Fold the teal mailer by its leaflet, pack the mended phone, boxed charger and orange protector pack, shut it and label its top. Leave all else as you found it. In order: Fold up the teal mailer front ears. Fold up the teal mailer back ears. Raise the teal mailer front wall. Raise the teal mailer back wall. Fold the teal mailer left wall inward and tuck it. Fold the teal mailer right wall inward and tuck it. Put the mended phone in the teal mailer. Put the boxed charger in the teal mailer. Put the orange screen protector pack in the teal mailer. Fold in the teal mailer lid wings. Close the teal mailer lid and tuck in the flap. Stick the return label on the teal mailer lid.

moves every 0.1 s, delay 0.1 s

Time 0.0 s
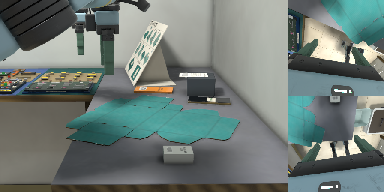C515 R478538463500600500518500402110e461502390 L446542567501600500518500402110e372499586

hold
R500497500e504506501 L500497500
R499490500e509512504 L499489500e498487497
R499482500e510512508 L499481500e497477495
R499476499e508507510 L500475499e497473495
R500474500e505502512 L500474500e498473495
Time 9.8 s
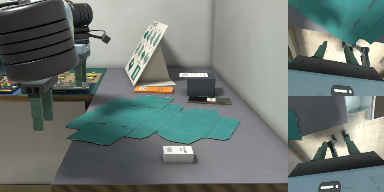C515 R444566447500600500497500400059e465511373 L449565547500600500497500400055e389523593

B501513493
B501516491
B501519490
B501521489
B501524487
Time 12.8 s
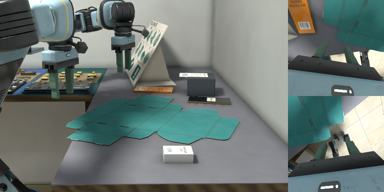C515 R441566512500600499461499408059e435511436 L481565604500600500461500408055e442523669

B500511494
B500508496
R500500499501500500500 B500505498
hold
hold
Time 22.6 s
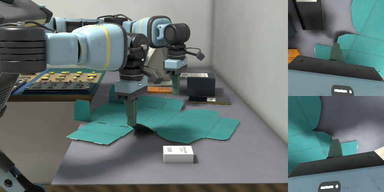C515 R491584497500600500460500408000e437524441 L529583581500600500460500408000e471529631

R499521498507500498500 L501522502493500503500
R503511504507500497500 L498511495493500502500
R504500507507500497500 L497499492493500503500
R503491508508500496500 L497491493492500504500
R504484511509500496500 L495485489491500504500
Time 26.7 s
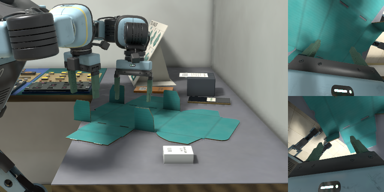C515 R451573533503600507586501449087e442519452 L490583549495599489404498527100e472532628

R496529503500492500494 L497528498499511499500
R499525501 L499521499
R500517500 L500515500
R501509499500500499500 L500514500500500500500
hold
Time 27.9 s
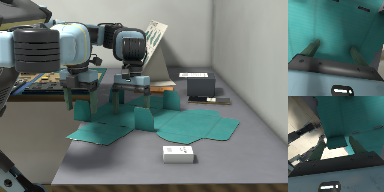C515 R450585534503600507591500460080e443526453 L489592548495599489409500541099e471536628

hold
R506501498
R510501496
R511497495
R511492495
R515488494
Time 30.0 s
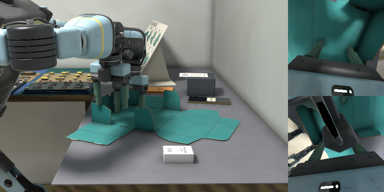C515 R475578523501600507591502460080e441523449 L487589549494599489409499541064e471534630

L485464509498500500500e497482515
L482470509499500501477e497483513
L475479512499500501500e495489516
L470491515499500501496
L477507511
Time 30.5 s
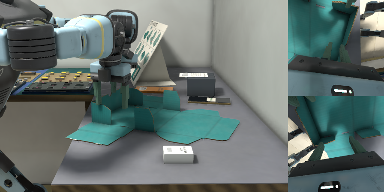C515 R475578523501600507591502460080e441523449 L477574554494599486409500541025e469528637

L489520505
L497522502
L500517501
L501509500
hold
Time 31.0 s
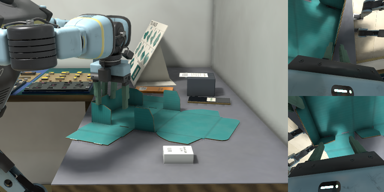C515 R475577523501600507591502460080e441523449 L470581557493599485409500541022e467532641

hold
L500500500500500500479
hold
hold
hold
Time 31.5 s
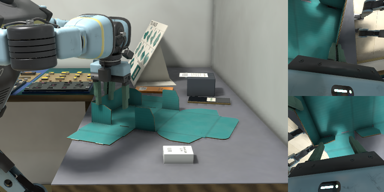C515 R475577523501600507591502460080e441523449 L470581557494599485409500541003e467532641

hold
hold
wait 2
R503497499 L499503501500500499500
R508487497 L498505501500499499500
R524485491499500498500e500488502 L498508501500499500500
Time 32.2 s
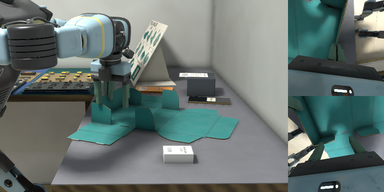C515 R476575523502600507591501459080e441522450 L470581557495599485408501539003e467532641

R540490484500499499500 L499510500
R550495479500498499500 L499512500
R549500479 L499514500
R536512485500499500500
R520525492
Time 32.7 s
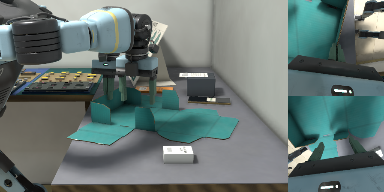C515 R497572514502600506592500461080e443521454 L470581557495599485408501538002e467533641

R508532497e501513502
R502529499500500499500
R497518501
R494506502
R493497502
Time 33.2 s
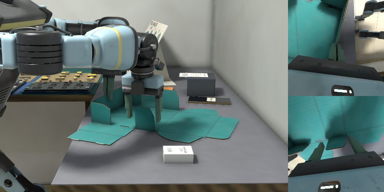C515 R499585513503600507592500462080e443527455 L470581557495599485408501538002e467533641

R492492503
R489488505
R485488508
R480489510 L499515500501500501500
R476492512
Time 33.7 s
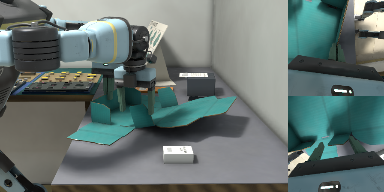C515 R493579515504600506592498461081e442524452 L470581557495599485408501538002e467533641

R474497512
R474502512e498498496
R477507510e499498498
R479511509e500504499
R482513508
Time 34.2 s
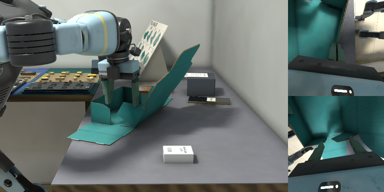C515 R482575520506600506592497461080e441521450 L470581557496599485408502538002e467533641

R486515506
R491515504
R494516503
R497516503
R497518504
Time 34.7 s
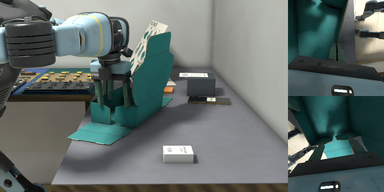C515 R476576523506600506592497461079e441522449 L469581557496599484407502538002e467533642

R498518505500499504500
R498519504500499504497
hold
hold
hold
L501507499501500502520
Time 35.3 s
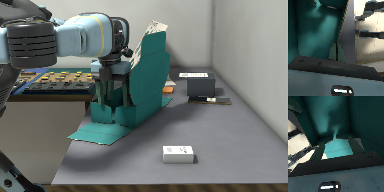C515 R476577524505600507592498462075e442522450 L469581557496599484407502538002e467533641

L502497499501500502521e501494498
L505477500501499501500
L507463505501496500495
L516471518502486501500
L526484531502475501492
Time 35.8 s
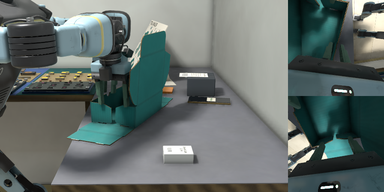C515 R476577524505600507592498462075e441522450 L471573558495599486407500536022e467528641

L531494538503470501500
L532496539503469502495e486492524
L532497538504469502500
L532498538504470501500
L532501538503470501500
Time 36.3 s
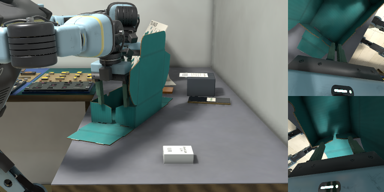C515 R476577524505600507592498462075e441522450 L487568579499599490403497478008e459524656

L531506538503470501500
L531515538504470501500
L530522537504471501492
L529528536503472501500
L527530534503473501500e496506505
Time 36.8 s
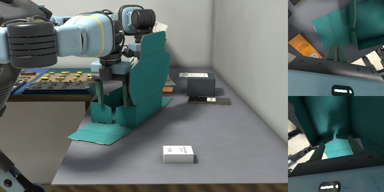C515 R476577524505600507592498462075e441522450 L501572597501600495426497433007e455526661

L525531531503475501500
L523529527503478500500
L515527518502485500500
L508522508501493500500
L504518502500498500500
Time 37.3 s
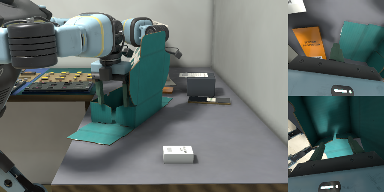C515 R476577524505600507592498462075e442522450 L513589613500600500461500408000e454531662

L502514500
L501508500
hold
hold
L500502496
